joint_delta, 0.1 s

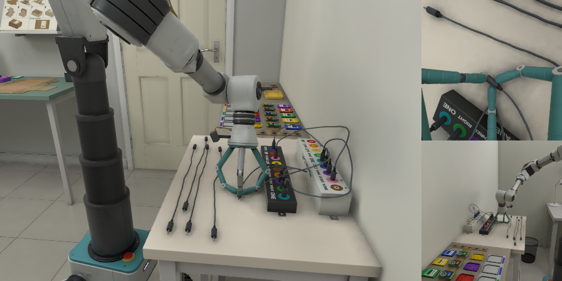R joints 66 24 -114 90 58 -79 -15, 517 -159 -16, 4 -35 -93, -10 93 -36, 16, tips 0 -17 168, 12 6 167, -11 6 167. Torso joints 513. Base. Camera 611 -817 426, -23 90 -38, 97 25 0

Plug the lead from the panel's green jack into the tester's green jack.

R498498500494504499498499t500500500i498499500m499500500 B500500500
